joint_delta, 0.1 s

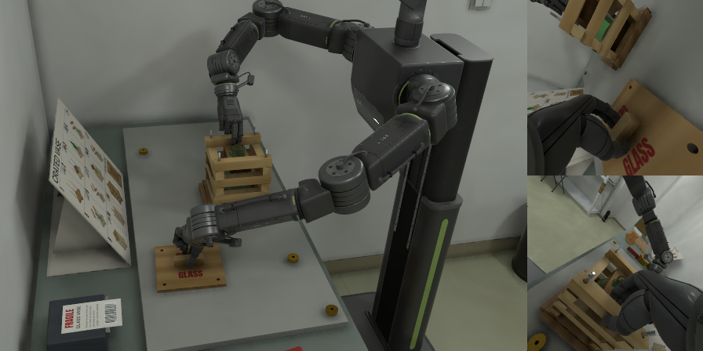R joints 97 49 -105 107 116 -50 -46, 463 -100 1026, 2 0 -100, -3 100 0, 18, tips 12 21 104, 20 53 105, 4 52 105, -9 36 47, -18 35 43. L joints 72 33 -92 48 127 -56 -102, 632 209 884, 26 -2 -97, 6 100 0, 28, tips 13 -19 105, 20 -59 106, 5 -61 105, -9 -34 56, -18 -33 50. Torso joints 778. Base. Camera 770 1274 1788, -24 -82 -53, -97 25 5

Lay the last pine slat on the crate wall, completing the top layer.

R500500500500500500499502t500499500i500502500m500502500r500499500l501499501 L500500500500500500500492t500495500i500506500m500504500r500500499l500500500 B500500500
